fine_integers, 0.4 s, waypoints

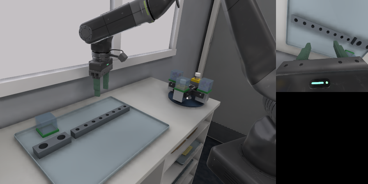R 507 404 966, 0 -1 -100, -78 63 0, 66. Base. Camera -130 561 1264, 81 -41 -42, -41 -91 8
50692,40358,96556,13494,-28340,84,6628,0,0,0

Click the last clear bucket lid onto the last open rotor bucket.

49649,54934,94192,7738,-30450,25,6627,4,-12,0
